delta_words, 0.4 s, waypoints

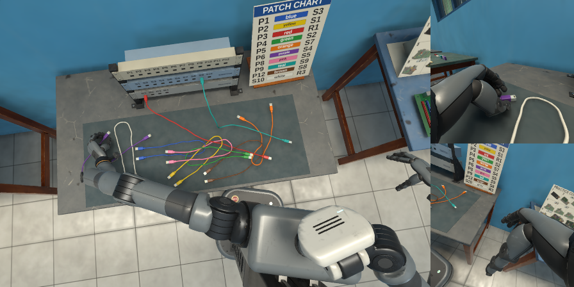R 677 972 100, -30 95 -3, -6 2 100, 96, tips 17 -13 122, 29 106 123, 6 107 125, -18 107 121. L -526 1174 286, 7 72 69, 86 31 -41, 21, tips 17 -28 123, 25 -65 124, 6 -65 125, -13 -40 66. Base. Camera 1196, 0 98 21, 100 0 0

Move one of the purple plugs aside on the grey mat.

R right 0t500500500i500500500m500500500r500500500 L right 1 up 30 near 1 ccw 1 open 7t497506501i500500500m500500500r500500499 B500500500
